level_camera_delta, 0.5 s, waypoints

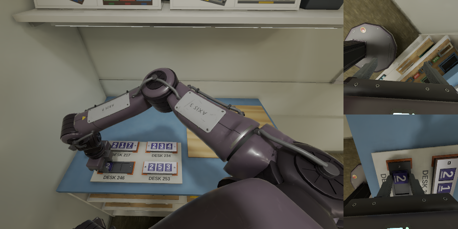R -288 607 265, -1 100 0, 2 0 100, 40. L -205 613 4, -11 99 0, -62 -7 78, 110. Base. Head -34 46. Camera 642, 0 72 69, 100 0 0

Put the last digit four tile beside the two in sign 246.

R505481500499501499500 L500500500500500500500 B500500500
